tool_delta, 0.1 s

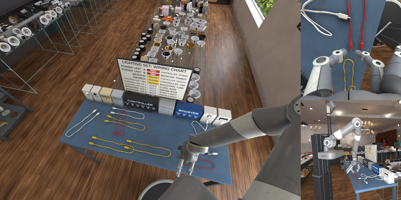R 213 898 217, -4 100 4, -23 3 -97, 22, tips 0 -24 176, 30 125 157, 0 21 178, -30 125 157. Base. Head 48 54. Camera 969, 0 81 59, 100 0 0

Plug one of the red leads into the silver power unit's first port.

R501500503500500499501t500500500i500500500m500500500r500500500 B500500500
